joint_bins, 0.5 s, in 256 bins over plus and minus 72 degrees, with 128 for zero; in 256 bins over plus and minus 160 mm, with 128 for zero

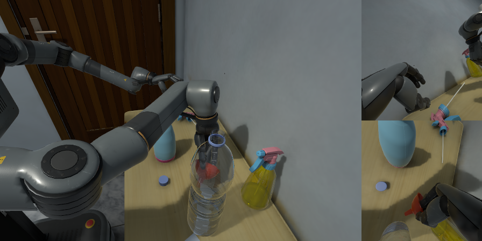R joints 73 24 -65 64 64 -90 -14, 653 -91 840, -15 -66 -74, 42 63 -65, 0, tips 17 36 123, 24 53 125, 6 51 123, -13 54 122. L joints 23 71 -49 84 31 31 56, 658 323 861, 51 -59 -62, -66 18 -72, 36, tips 17 -20 123, 26 -73 125, 6 -73 124, -15 -73 121. Torso joints 574. Camera 490 -455 1302, 19 78 -60, 97 -23 1

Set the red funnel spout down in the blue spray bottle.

108 157 160 193 140 149 131 0 128 128 128 128 128 128 128 128 128 128 128 128 128 128 128 128 128 128 128 96 128 128 128 128 128 128 128 128 128 128 128 128 128
